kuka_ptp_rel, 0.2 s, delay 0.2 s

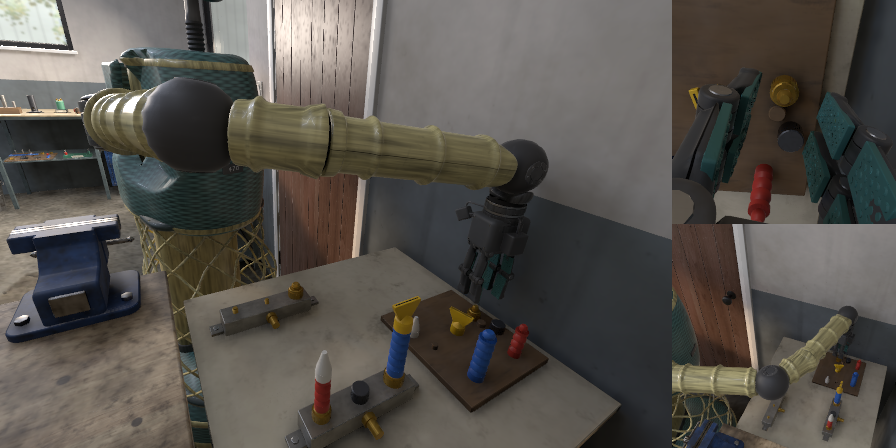R joints 97 6 79 68 100 84 -92, 848 164 88, 0 -1 -100, 44 90 0, 42. Torso joints 602. Base. Camera 1009 -400 434, -64 64 -41, 69 72 5

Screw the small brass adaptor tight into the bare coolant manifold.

PTP_REL {A1 -1.02, A2 0.06, A3 -0.69, A4 0.33, A5 -0.74, A6 -1.18, A7 0.30}
GRIP(39.0)
